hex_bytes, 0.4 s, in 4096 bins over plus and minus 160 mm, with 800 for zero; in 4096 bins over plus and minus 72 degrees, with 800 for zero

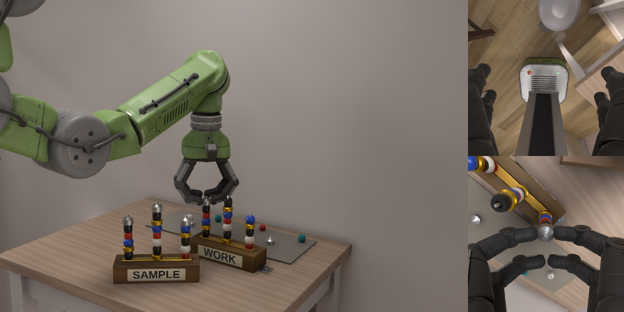R -49 332 990, 0 100 0, -98 0 -22, 14, tips 18 -15 131, 18 15 131, -18 9 129, -18 -9 129. L -562 267 1033, 0 100 0, 98 0 18, 126, tips 18 74 147, 18 -74 147, -18 -74 147, -18 74 147. Base. Camera 1253, 1 23 97, 100 -3 0

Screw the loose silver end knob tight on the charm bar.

8047CA8037FD802984E568007DE8108008368158008067F88007FA7F8800800800800800800000800800800800800800800800800800800800800800800
